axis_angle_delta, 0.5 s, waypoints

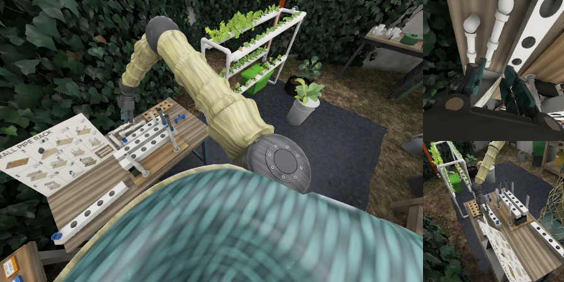R 941 -232 145, 8 48 -88, -99 17 1, 39. Base. Camera 94 -57 853, 33 -44 -83, -80 -60 0

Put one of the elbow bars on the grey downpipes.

position: 1.4 -0.2 -2.5; rotation: 0.13 -0.67 -0.73 1.1
base: 0.0 0.0 0.0
